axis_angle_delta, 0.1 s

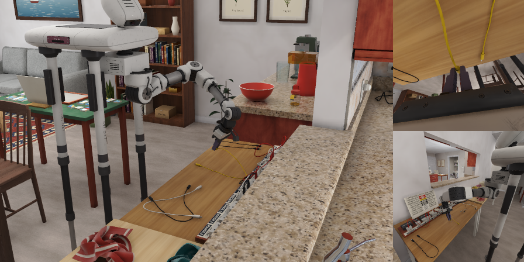R 545 210 810, -45 9 -89, -14 -99 -3, 10. Base. Camera 1321 -1523 1564, -43 84 -33, 89 45 -1

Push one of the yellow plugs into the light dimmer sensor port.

position: 5.2 3.0 2.9; rotation: -0.08 -0.99 0.07 14.3; gripper: 0.0
base: 0.0 0.0 0.0
